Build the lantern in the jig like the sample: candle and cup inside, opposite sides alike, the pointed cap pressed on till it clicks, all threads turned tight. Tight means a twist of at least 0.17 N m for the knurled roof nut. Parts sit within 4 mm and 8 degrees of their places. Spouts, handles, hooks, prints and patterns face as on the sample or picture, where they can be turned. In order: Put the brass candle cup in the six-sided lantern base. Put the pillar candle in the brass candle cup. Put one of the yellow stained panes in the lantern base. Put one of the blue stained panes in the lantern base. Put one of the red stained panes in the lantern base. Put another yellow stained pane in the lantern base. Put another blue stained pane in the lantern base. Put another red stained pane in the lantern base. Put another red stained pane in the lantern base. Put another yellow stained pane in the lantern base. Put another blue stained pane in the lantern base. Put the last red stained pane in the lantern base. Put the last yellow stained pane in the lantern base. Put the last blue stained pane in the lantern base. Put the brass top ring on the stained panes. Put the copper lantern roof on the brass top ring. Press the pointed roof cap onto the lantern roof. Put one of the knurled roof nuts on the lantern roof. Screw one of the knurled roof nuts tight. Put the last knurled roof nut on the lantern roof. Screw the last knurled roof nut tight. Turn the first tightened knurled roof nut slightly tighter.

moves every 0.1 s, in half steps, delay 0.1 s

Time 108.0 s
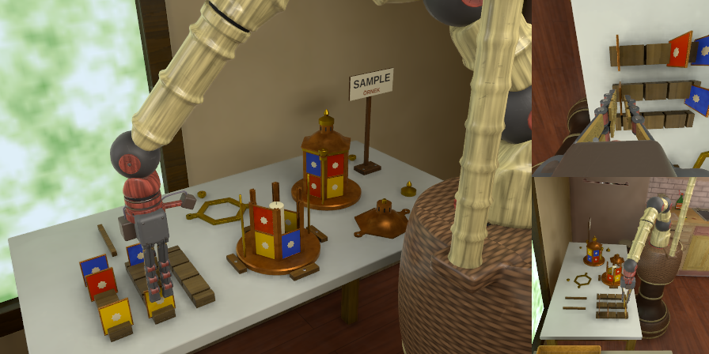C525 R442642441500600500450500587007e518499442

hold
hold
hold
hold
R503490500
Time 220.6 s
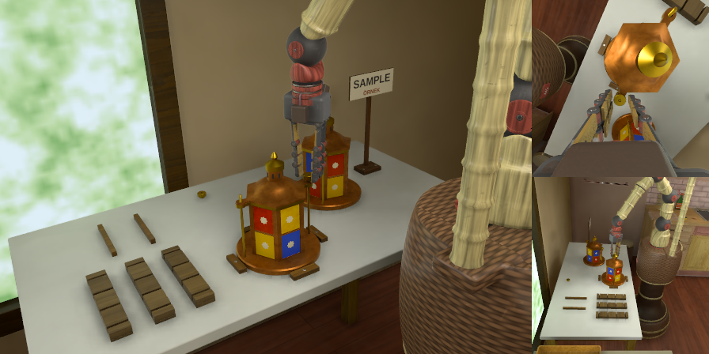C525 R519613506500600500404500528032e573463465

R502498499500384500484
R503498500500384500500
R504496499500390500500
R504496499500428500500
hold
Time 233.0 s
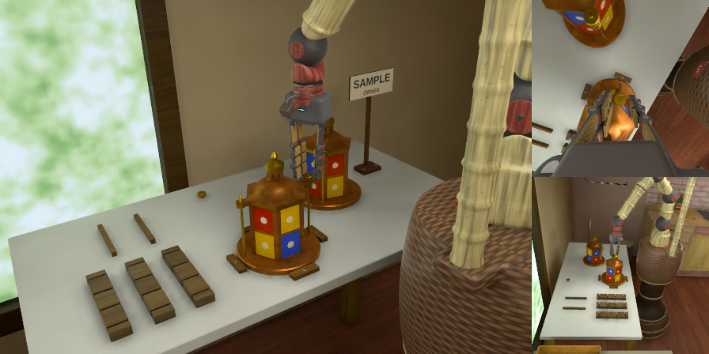C525 R519613506500600500592500461032e573464465

R503496500500394500500
R503498500500396500500
R503498500502396499500
R503498500502396499483
R503496500500394500500
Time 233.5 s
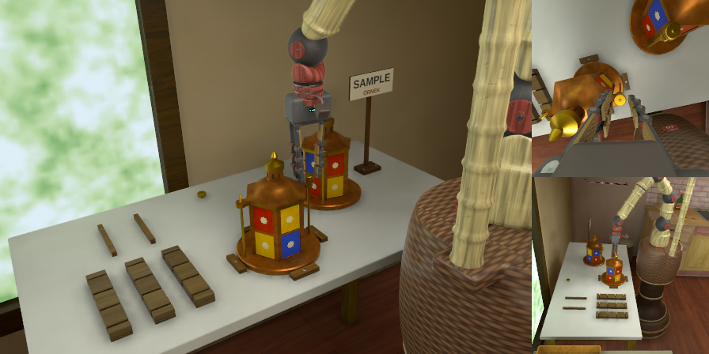C525 R519613506500600500587500550032e573464465

R502496499500400500500
R502496499500436500500
R502496499500474500500
hold
R503498500
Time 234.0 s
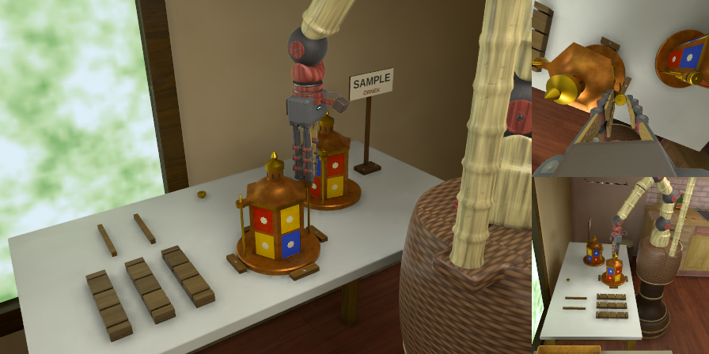C525 R519613506500600500554500584023e573464465

hold
hold
R503498500500526500500
R504498499500552500510
R503498498500564500500
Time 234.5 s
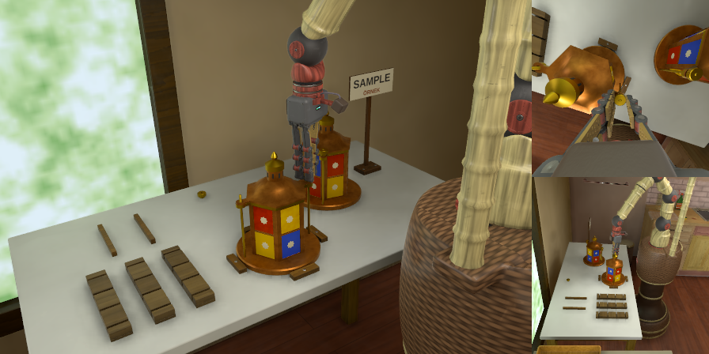C525 R519613506500600500572500569022e573464465

R503498498500562500500
R503498498500540500500
R503496500
hold
hold
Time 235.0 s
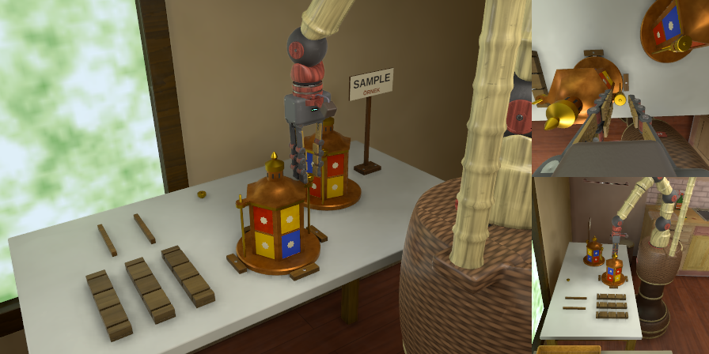C525 R519613506500600500586500551032e573464465

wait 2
R503480498
R500462500500500500509
R490444510501494502500
R478442521500484500500
R459454536500472500500
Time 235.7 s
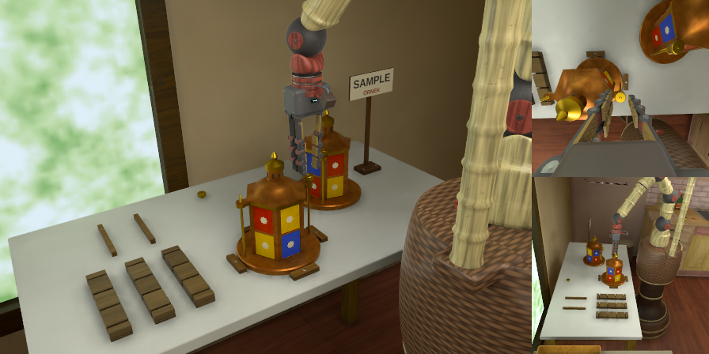C525 R518606507500600500585500553032e576461463

R445478546500464500500
R438498551500460500500
R438508551500458500500
R440514550500458500500
R443518550501458502500
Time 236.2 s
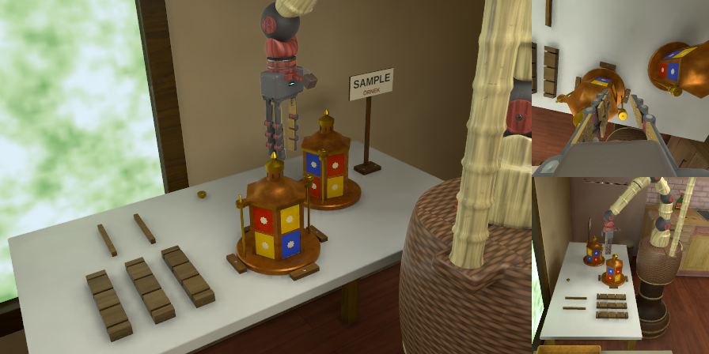C525 R503603519500600499563500578041e565466472

R444522549501460502500
R445524546501460502500
R445526546501458502500
R443528548501458502500
R443530548501460502500
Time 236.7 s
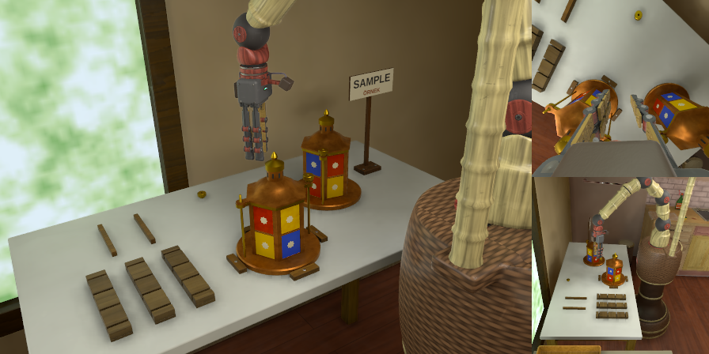C525 R488610531501600499530501595041e552477482

R445532546501460502500
R446534545501458502500
R448534547501458502500
R449536546501460502500
R448538544502460503500
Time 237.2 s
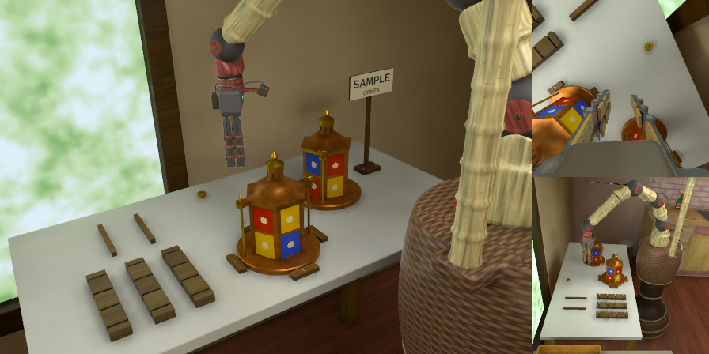C525 R471620544501600499491501600041e539491492

R448538544502458503500
R450540543501458502500
R450540543501460502500
R450542543501460502500
R451544542501458502500
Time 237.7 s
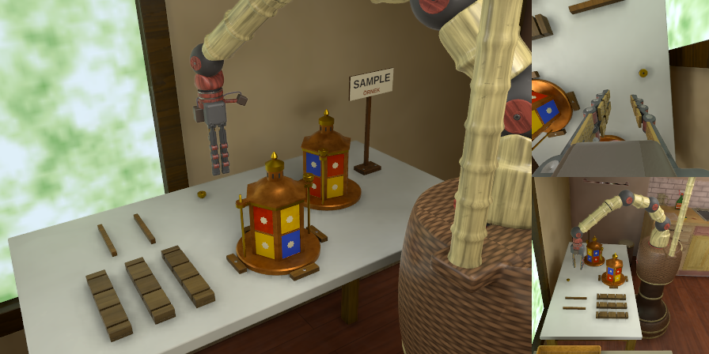C525 R457632556501600499456501590041e529508500

R454546539501458502500
R458550537501462502500
R462552533502466503500
R476548521501478502500
R487538510501488502500
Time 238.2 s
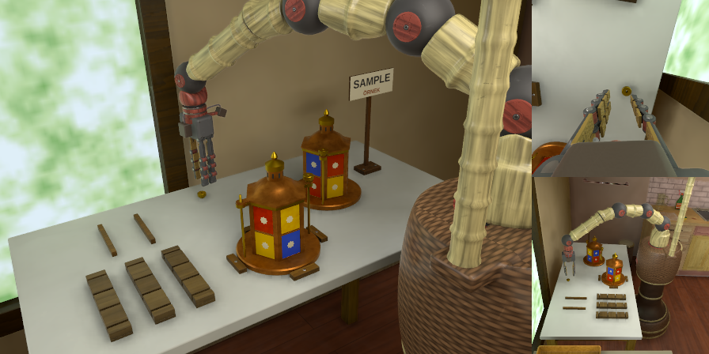C525 R447644564501600499431501572041e521529507

R497522502
R503510500
hold
hold
hold
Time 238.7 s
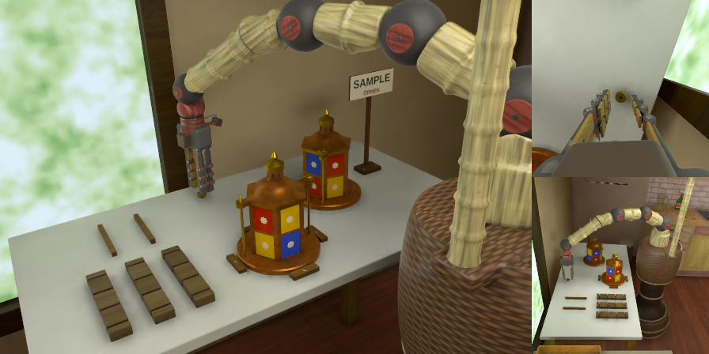C525 R446649565500600500429500570041e521532507

hold
R503496498
hold
R504494495
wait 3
R503508500
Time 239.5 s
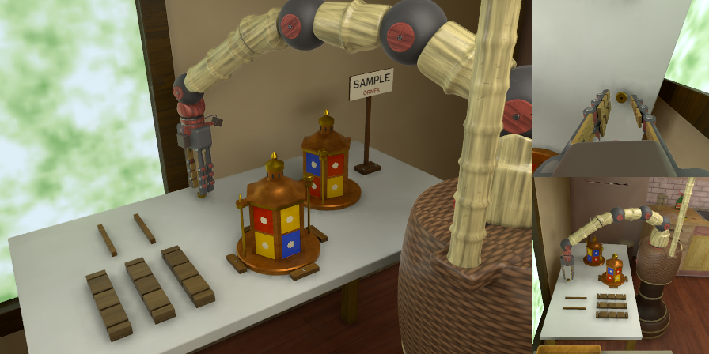C525 R446649564500600500429500570041e521531507

R504520502501500502475
R506524501
R504516499
R502506499
hold
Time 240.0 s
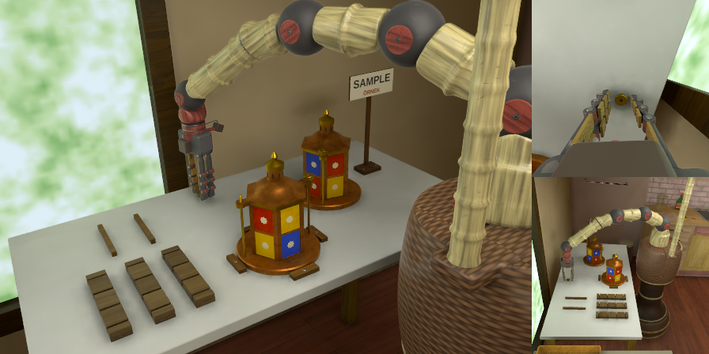C525 R446654565500600500429500570037e520535507

hold
R504496499
hold
hold
R503496498
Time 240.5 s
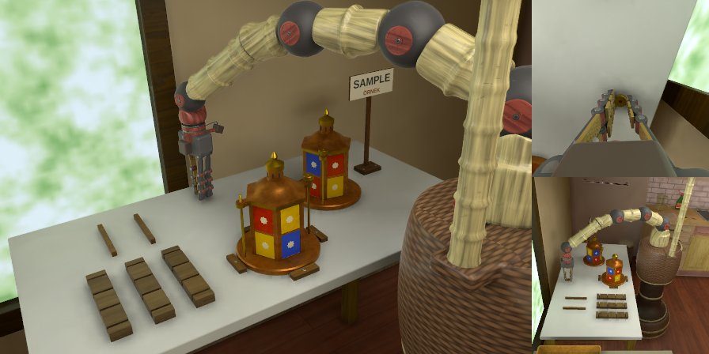C525 R446654565500600500429500570022e520535507

hold
R503490498
R505480496
R507460490500498500500
R511444482500492500500
R516434465500480500500
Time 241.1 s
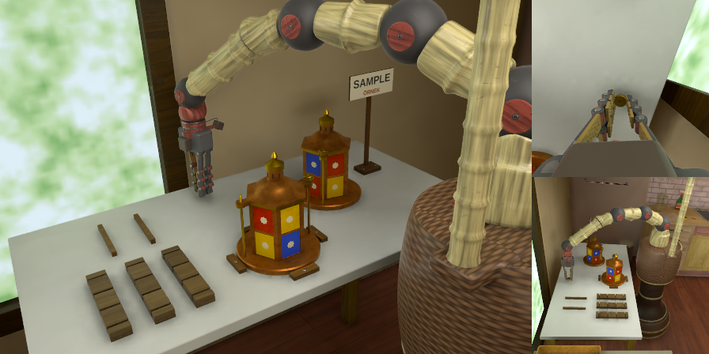C525 R447648563499600500428499569022e522528506

R523436450499470498500
R525440444499462498500
R526444441499460498500
R527446440499458498500
R529446438499458498500
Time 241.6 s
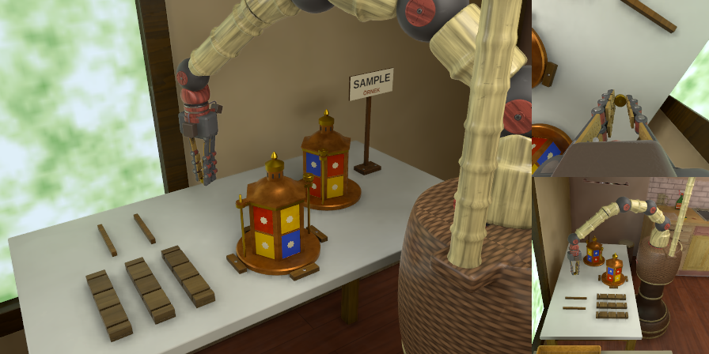C525 R453633548500600500408499539022e527509497

R530446437499458498500
R528448437500460500500
R529450436499460498500
R529452436499458498500
R529452436499458498500
